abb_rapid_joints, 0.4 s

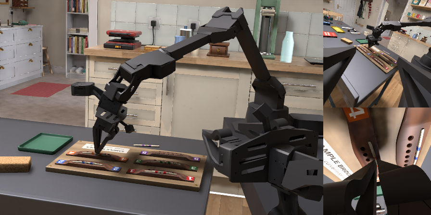R joints 40 41 69 -18 56 55, 536 -144 37, 36 -4 -93, 11 99 0, 2. L joints 35 -21 160 150 51 21, 285 214 205, 53 -85 -5, -85 -53 4, 66. Camera 372 795 382, 2 -97 -24, -100 -3 6
T_ROB_R: MoveAbsJ [39.7,40.7,69.0,-18.4,56.5,54.5], vmax, fine, tool0;
T_ROB_R: g_MoveTo 1.7;
T_ROB_L: MoveAbsJ [35.3,-20.9,160.3,150.1,50.6,21.3], vmax, fine, tool0;
T_ROB_L: g_MoveTo 66.0;

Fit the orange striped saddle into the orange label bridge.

T_ROB_R: MoveAbsJ [39.7,40.9,69.0,-18.6,56.3,54.5], vmax, fine, tool0;
T_ROB_R: g_MoveTo 16.7;
